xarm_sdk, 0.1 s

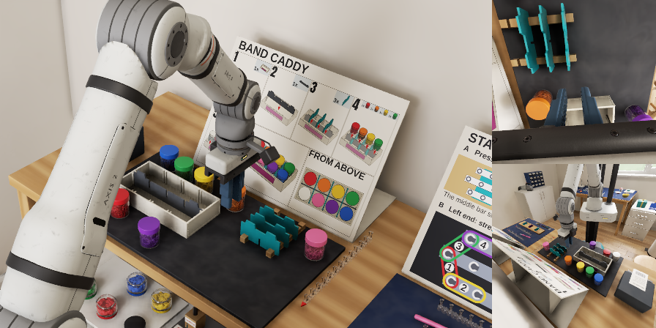R 610 -116 97, 0 0 -100, -91 42 0, 19. Camera -441 -355 954, 80 16 -58, 23 -97 5
arm.set_servo_cartesian([610.4, -116.3, 96.7, 179.8, 0.1, -114.5])
arm.set_gripper_position(149)

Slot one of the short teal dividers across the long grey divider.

arm.set_servo_cartesian([597.7, -159.1, 92.4, 179.8, 0.0, -114.8])
